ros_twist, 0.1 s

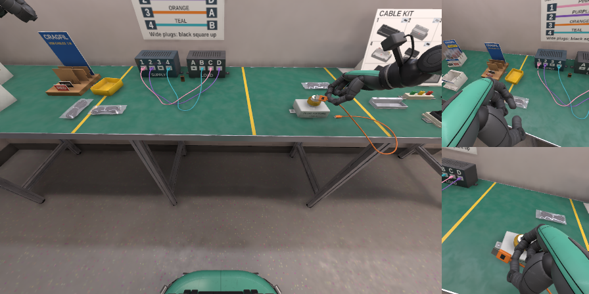R 633 -342 101, 4 47 -88, 99 -10 -1, 0, tips 18 39 107, 20 50 109, 7 45 63, -10 43 56, -22 42 51. L 547 330 321, 26 -33 -91, -78 -63 1, 4, tips 17 -33 107, 18 -61 107, 6 -43 74, -10 -40 66, -22 -39 59. Base. Head 0 35. Camera 192 1 390, 65 0 -76, 0 -100 0

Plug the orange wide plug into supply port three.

right_twist: {linear: {x: 0.000, y: 0.000, z: 0.000}, angular: {x: 0.00, y: 0.00, z: 0.00}}
right_gripper: {position: 0.000}
right_thumb: {thumb_x: 0.000, thumb_y: 0.000, thumb_z: 0.000}
right_index: {index_x: 0.000, index_y: 0.000, index_z: 0.000}
right_middle: {middle_x: 0.000, middle_y: 0.000, middle_z: 0.000}
right_ring: {ring_x: 0.000, ring_y: 0.000, ring_z: 0.000}
right_little: {little_x: 0.000, little_y: 0.000, little_z: 0.000}
left_twist: {linear: {x: 0.000, y: 0.000, z: 0.000}, angular: {x: 0.00, y: 0.00, z: 0.00}}
left_gripper: {position: 0.004}
left_thumb: {thumb_x: 0.000, thumb_y: 0.000, thumb_z: 0.000}
left_index: {index_x: 0.000, index_y: 0.000, index_z: 0.000}
left_middle: {middle_x: 0.000, middle_y: 0.000, middle_z: 0.000}
left_ring: {ring_x: 0.000, ring_y: 0.000, ring_z: 0.000}
left_little: {little_x: 0.000, little_y: 0.000, little_z: 0.000}
cmd_vel: {linear: {x: 0.005, y: 0.013}, angular: {z: -0.01}}
head: {pan: 0.00, tilt: 0.00}
